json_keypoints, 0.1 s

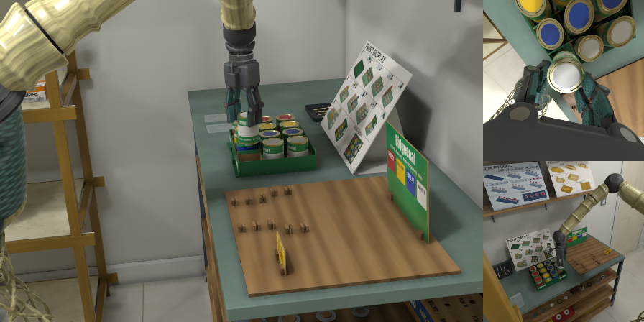R 775 -46 1013, 0 -1 -100, 23 -97 1, 56. Base. Camera -255 -1405 1574, 55 74 -37, 79 -61 -5
{"arm": {"points": [775.3, -45.6, 1132.7, 766.5, -9.3, 1012.5, 784.2, -83.3, 1012.9]}, "base": [0.0, 0.0, 0.000]}

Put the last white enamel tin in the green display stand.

{"arm": {"points": [776.1, -45.7, 1111.6, 768.9, -15.7, 991.4, 783.1, -77.2, 991.8]}, "base": [0.1, 0.0, 0.000]}
